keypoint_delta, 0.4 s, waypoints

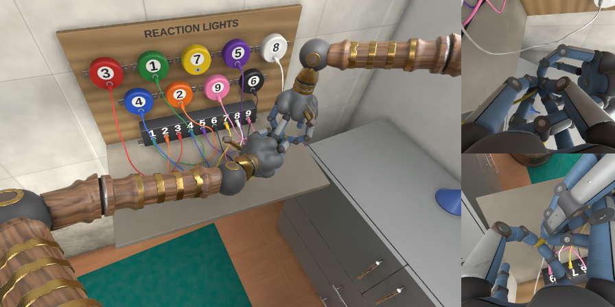R 203 661 623, -12 98 -15, -79 0 62, 9, tips 0 -14 163, 127 0 172, -1 14 163, -116 0 176. L 181 647 595, 58 34 74, -41 -67 62, 1, tips 0 10 179, 12 0 180, 0 -10 180, -9 0 180. Base. Camera 821, 3 77 64, 100 -4 0

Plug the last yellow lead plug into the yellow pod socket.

R500500499506499496493499506t500496499i505500497m500505499r492500496 L500500501503504497499498502t500490494i485500491m500516491r516500491 B500500500
